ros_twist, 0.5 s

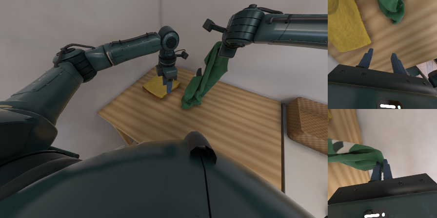R 626 -105 1087, 88 -8 -48, 47 -5 88, 7. L 503 105 918, -1 0 -100, -85 -53 1, 51. Base. Head 14 53. Camera 102 18 1276, 59 15 -79, 25 -97 0

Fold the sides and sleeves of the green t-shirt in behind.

right_twist: {linear: {x: 0.024, y: -0.061, z: -0.011}, angular: {x: 0.00, y: 0.00, z: 0.00}}
right_gripper: {position: 0.007}
left_twist: {linear: {x: 0.000, y: 0.000, z: 0.000}, angular: {x: 0.00, y: 0.00, z: 0.00}}
left_gripper: {position: 0.051}
cmd_vel: {linear: {x: 0.000, y: 0.000}, angular: {z: 0.000}}
head: {pan: 0.00, tilt: 0.00}
